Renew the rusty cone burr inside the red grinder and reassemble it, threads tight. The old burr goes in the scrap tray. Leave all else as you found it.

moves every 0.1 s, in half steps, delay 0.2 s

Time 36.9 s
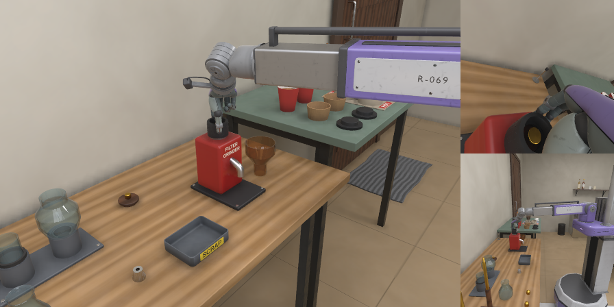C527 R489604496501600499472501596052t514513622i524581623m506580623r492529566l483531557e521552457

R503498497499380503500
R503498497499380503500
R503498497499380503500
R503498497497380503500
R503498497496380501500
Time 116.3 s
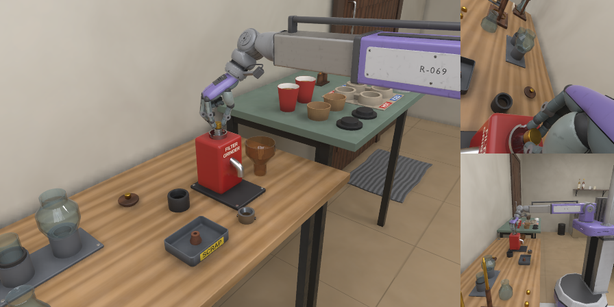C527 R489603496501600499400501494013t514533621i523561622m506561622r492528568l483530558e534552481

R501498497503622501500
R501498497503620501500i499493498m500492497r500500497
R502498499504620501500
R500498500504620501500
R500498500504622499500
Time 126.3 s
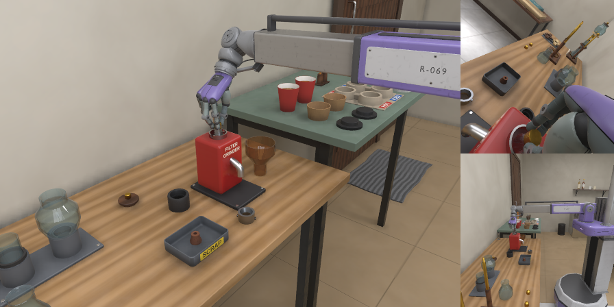C527 R489604496501600500422500437013t514532622i523559622m506561622r492529569l484530559e527552496

R502498499503620501500m500497498
R502498499503622501500
R502496499503622501500t502509497i499496499m500495498r500501498
R502496499503620501500t502514495i499493498m500492497
R502496499504620501500t502516495i498491498m500491497r499501497
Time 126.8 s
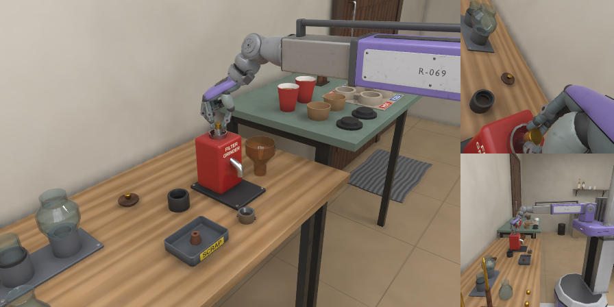C527 R488604496501600499406501535014t515533621i524560622m506563622r492528566l483531558e534552471

R502496499504620501500m499490496l501500500
R503496501504620499500i498490497
R503496501502622499500t502513495i498491498r500500498
R503496501501620497500t501511496i499493498m500492497
R504496501501620497500i498492498
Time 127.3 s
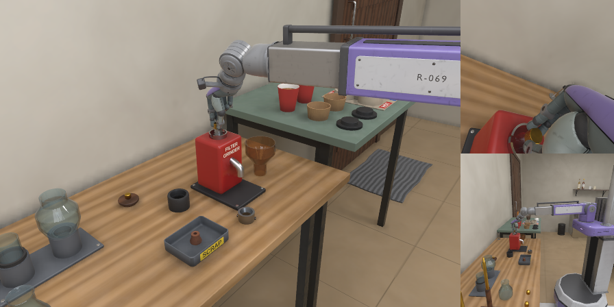C527 R488604496500600499482501598012t516534622i524561622m506563622r492529565l483531557e516552456

R504496501501620497500t500511496i499493498
R504496499501620497500t500510497i499494499m500494498
R504496499499618498500t500505498i499497499m500497499r500500499l500500501
R504498499499618498500t500501500i499500500m499500500r500500501l500500501
R504496499499594498500t500500499i500501500m500501500r499500500l501500500
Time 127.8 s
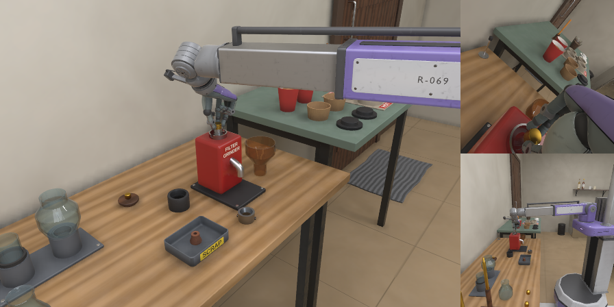C527 R488604496500600500576500565013t516533622i524560622m507562622r492529564l483531557e490552465

R504496499499550498500t500500499i500501500r500500499l501500500
R504498499497492499500m500501500r500500499
R502500499498434501500t500499500i500501500m500502500
R502498499500396500500t500496500i500505500m500505500r500500501l500500501
R502498499500380500500t499495500i499507500m500505500r500500503l500500505
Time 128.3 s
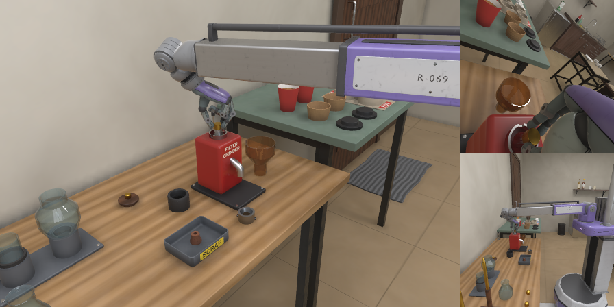C527 R488604496500600500596500527017t516530622i524563623m506564622r492529565l483531557e486552470

R502498499500378500500t499497500i500505500r499501509l500499507
R502498499501378502500i500502500m500501500l500501509
R502496499503376501500r499501506l500501505
R504496501503376503500l500501503
R504496499501378504500r500501503l500501502
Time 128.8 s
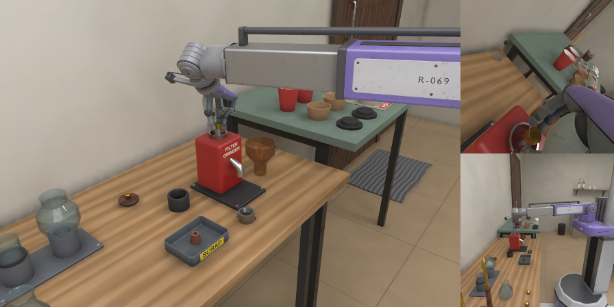C527 R488604496501600499528501596027t515526622i524569623m506569622r492530574l483530565e508552456

R504496501501380504500l500501502
R503496501501378504500r500501502l500501502
R503496501501378504500l500501504
R503496503501378504500
R503496503501380504500
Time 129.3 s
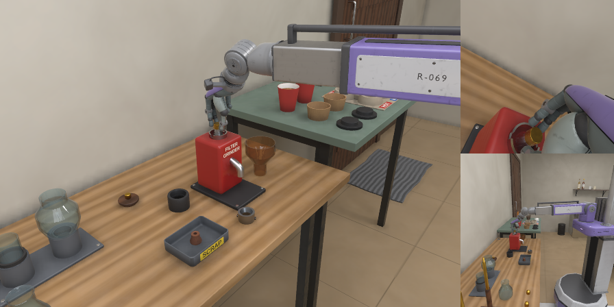C527 R488604495501600499431501573027t515526622i524569623m506569622r491531578l482532568e531552465

R501496504499380503500
R501496502499378503500
R501496502499378503500
R501498502499378503500
R501498502499380503500
